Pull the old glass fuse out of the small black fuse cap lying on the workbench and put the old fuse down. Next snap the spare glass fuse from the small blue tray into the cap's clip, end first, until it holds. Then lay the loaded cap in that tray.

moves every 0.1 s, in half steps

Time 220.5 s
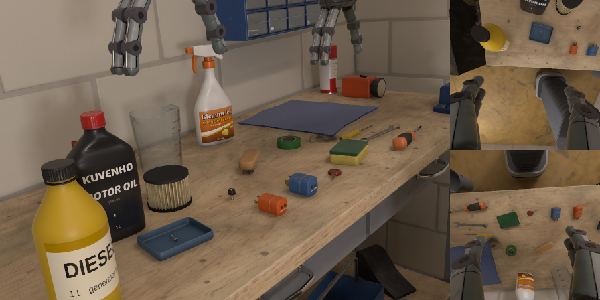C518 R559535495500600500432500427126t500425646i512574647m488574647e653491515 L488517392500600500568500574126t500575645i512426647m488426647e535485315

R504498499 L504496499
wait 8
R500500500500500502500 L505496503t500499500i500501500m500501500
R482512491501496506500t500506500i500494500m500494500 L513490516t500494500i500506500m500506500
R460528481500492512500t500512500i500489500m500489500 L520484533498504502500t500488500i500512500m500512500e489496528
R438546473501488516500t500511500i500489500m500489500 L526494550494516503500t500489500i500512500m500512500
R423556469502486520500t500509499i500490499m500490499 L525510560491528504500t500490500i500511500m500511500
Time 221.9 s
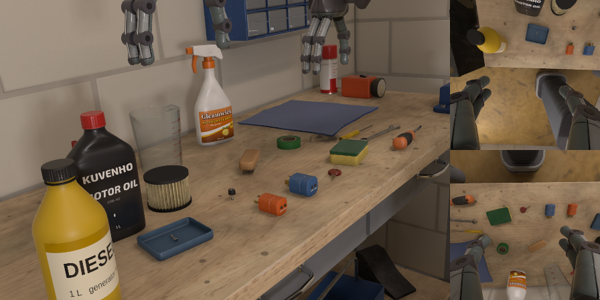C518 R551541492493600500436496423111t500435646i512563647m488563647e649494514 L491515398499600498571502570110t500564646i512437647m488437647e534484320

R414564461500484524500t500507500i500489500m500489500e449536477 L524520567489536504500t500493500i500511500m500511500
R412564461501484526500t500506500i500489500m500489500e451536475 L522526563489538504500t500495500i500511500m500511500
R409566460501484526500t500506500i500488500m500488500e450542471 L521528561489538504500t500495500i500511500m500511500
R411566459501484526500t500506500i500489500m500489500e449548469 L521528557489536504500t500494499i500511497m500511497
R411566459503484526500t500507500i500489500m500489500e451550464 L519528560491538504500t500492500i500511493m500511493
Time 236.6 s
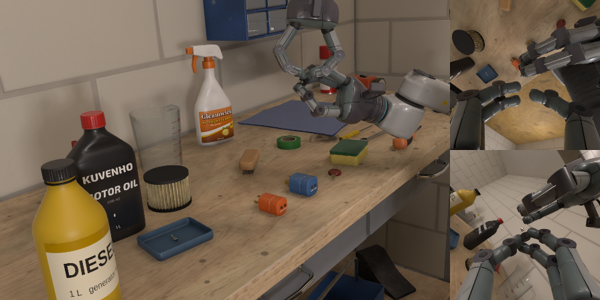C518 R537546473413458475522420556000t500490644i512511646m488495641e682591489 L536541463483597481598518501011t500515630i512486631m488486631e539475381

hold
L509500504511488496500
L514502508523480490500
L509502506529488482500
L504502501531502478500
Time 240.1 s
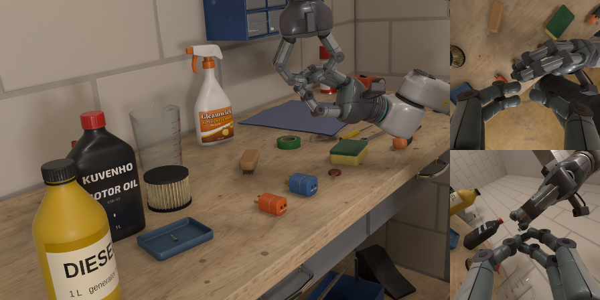C518 R537546473413458475522420556000t500490645i512511646m488494641e682591489 L538544465504599511600495507011t500515630i512486631m488486631e529484365

L506488499498500500500
L506488501494490509500e513480518
L505490503489480518500e524466532
L499490506478480522500
L493492507466484523500
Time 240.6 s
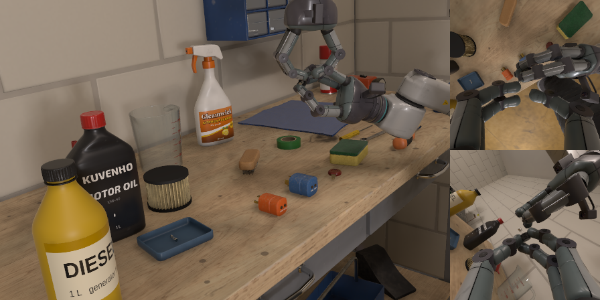C518 R537546473413458475522420556000t500490645i512512646m488494641e682591490 L538542466493600502598506517012t500515630i512486631m488486631e533478371

L489498508465488521500
L489502508471490518500
L492506503483494509500
L495510497494498503500
L497510494
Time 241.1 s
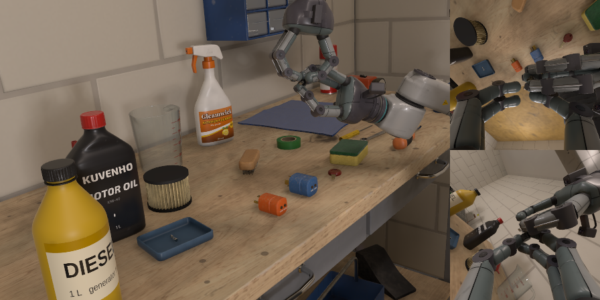C518 R537546473413458475522420556000t500490645i512512646m488494641e682591490 L535544467482596480595522521012t500515630i512486631m488486631e540477385

L497510496
hold
hold
hold
hold
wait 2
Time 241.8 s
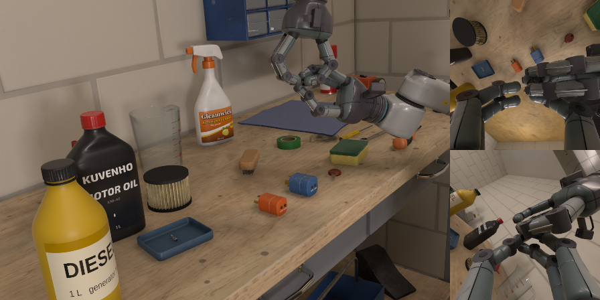C518 R537546473413458475522420556000t500490645i512512646m488494641e682591490 L535545467482596480595522521012t500515630i512486631m488486631e539477385

hold
L499498496
hold
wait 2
Lt500497500i500503500m500503500
L504498499t500495500i500505500m500505500
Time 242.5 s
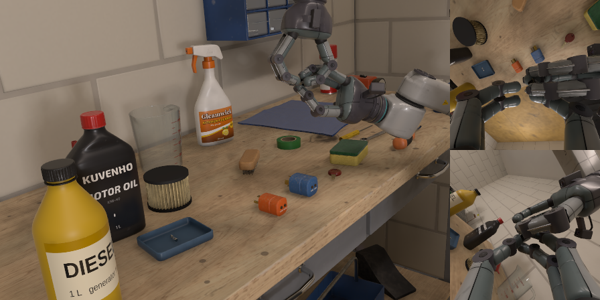C518 R537546473413458475522420556000t500490645i512512646m488494641e682591490 L535545467482596480595522521011t500514630i512486631m488487631e539477385

Li500505500m500505500
Lt500496500i500505500m500505500
Lt500496500i500505500m500505500
Li500505500m500505500
Lt500501500i500501500m500501500
